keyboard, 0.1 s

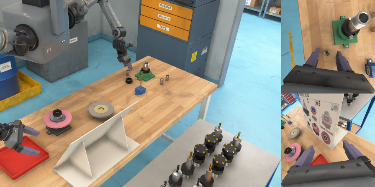R -375 910 956, 73 62 29, 23 17 -96, 94. L -11 1040 1931, 34 91 23, 57 -1 -82, 54. Base. Camera 1118, 4 55 84, 100 -8 0

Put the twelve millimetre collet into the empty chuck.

L> f6 w1
